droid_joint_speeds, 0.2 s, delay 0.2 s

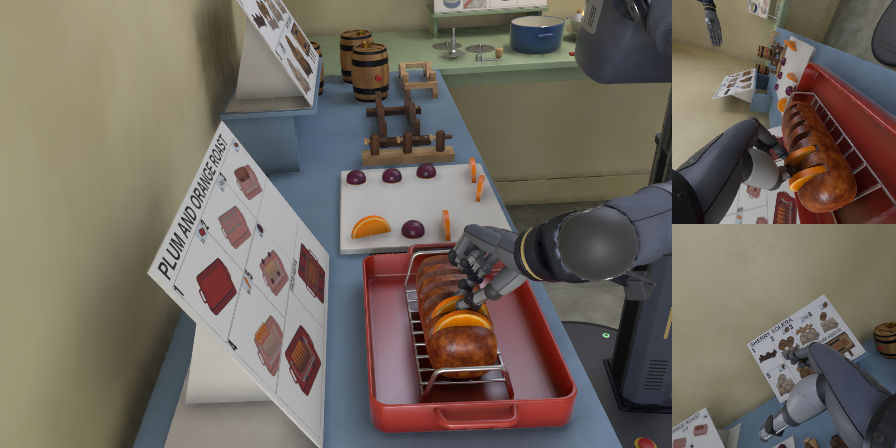R joints 38 67 -12 140 -125 59 -67, 480 -179 430, 42 84 -35, 90 -43 5, 96, tips 15 -12 123, 21 106 124, 4 106 125, -13 107 122, -28 104 102. L joints -28 60 42 73 117 -84 -129, 372 600 109, 60 -2 -80, -15 98 -14, 0, tips 16 -37 124, 16 -55 126, 6 -44 65, -10 -42 57, -21 -41 52. Torso joints 766. Base. Camera 412 1250 591, 15 -86 -50, -99 -14 -6

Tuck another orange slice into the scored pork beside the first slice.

[0.01, -0.01, -0.01, 0.00, 0.00, 0.00, 0.00, 0.00, 0.000, 0.000, 0.000, 0.000, 0.000, 0.000, 0.000, 0.000, 0.000, 0.000, 0.000, 0.000, 0.000, 0.000, 0.000, 0.00, 0.00, 0.00, 0.00, 0.00, 0.00, 0.00, 1.00, 0.000, 0.000, 0.000, 0.000, 0.000, 0.000, 0.000, 0.000, 0.000, 0.000, 0.000, 0.000, 0.000, 0.000, 0.000, 0.000, 0.000, 0.000, 0.00]
